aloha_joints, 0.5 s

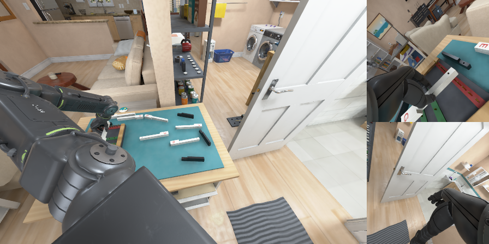R joints 162 30 -135 75 -54 76 -151, 517 -216 1413, 0 0 -100, 100 0 0, 81, tips 13 -10 103, 18 89 104, 3 90 105, -11 90 102, -24 88 86. L joints 44 110 -89 95 71 -70 135, 145 683 901, -2 -3 -100, 74 -67 1, 8, tips 13 -29 104, 17 -49 105, 4 -49 105, -10 -48 102, -24 -45 92. Torso joints 760. Base. Head 42 46. Camera 112 56 1431, 52 46 -72, 67 -74 0
[0.764, 1.915, -1.558, 1.654, 1.243, -1.223, 2.358, 0.09, 0.013, -0.029, 0.104, 0.017, -0.049, 0.105, 0.004, -0.049, 0.105, -0.010, -0.048, 0.102, -0.024, -0.045, 0.092, 2.819, 0.531, -2.350, 1.316, -0.946, 1.329, -2.641, 1.00, 0.013, -0.010, 0.103, 0.018, 0.089, 0.104, 0.003, 0.090, 0.105, -0.011, 0.090, 0.102, -0.024, 0.088, 0.086, 0.760, 0.000, 0.000, 0.000, 0.731, 0.802]

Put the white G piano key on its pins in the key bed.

[0.760, 1.895, -1.563, 1.636, 1.249, -1.223, 2.352, 0.00, 0.012, -0.044, 0.099, 0.017, -0.039, 0.101, 0.003, -0.044, 0.103, -0.010, -0.046, 0.102, -0.023, -0.046, 0.092, 2.819, 0.531, -2.350, 1.317, -0.946, 1.329, -2.641, 1.00, 0.013, -0.010, 0.103, 0.018, 0.089, 0.104, 0.003, 0.090, 0.105, -0.011, 0.090, 0.102, -0.024, 0.088, 0.086, 0.760, 0.000, 0.000, 0.000, 0.730, 0.802]
